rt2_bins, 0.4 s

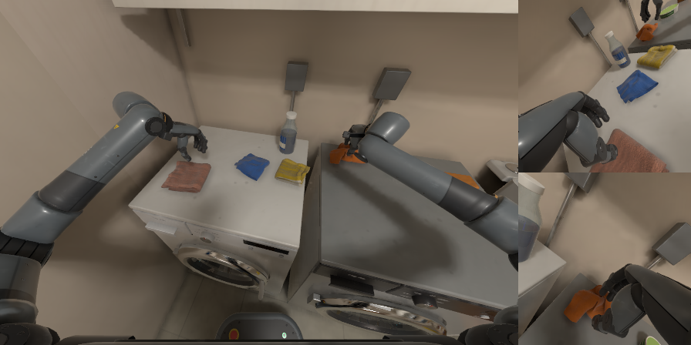R 669 -352 951, 20 -4 -98, 95 -24 20, 36, tips 17 21 124, 26 73 125, 6 73 125, -15 73 121. L 602 224 977, -1 0 -100, -83 56 1, 41, tips 16 -18 123, 26 -76 124, 6 -76 124, -15 -76 121. Base. Head 0 46. Camera 132 0 1365, 70 0 -72, 0 -100 0

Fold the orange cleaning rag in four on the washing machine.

0 143 143 97 128 129 128 158 128 128 128 128 128 128 128 128 128 128 128 128 128 128 128 128 128 128 145 128 128 128 128 128 128 128 128 128 128 128 128 128 128 128 128 128
